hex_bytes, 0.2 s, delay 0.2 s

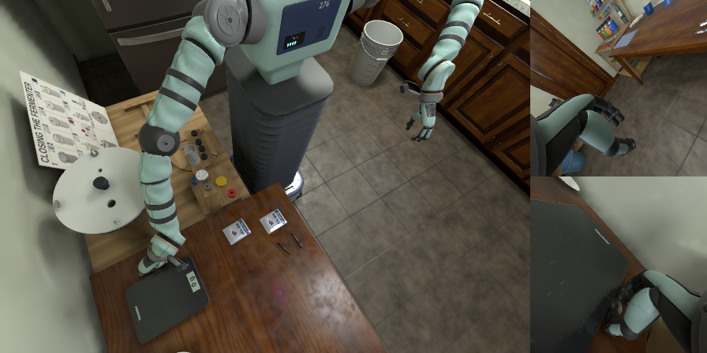R -299 871 74, 0 100 0, -88 0 -47, 8, tips 14 23 91, 15 52 92, 5 36 63. L 563 646 503, 0 100 0, -26 0 97, 32, tips 13 -17 104, 17 -61 105, 3 -62 105. Base. Camera 868, 7 90 44, 100 -7 0

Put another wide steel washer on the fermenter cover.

7FF7FB7D7800800800FFF80080080080C7F48048008017F280080080080080080097D800800800800800800800800800800800800
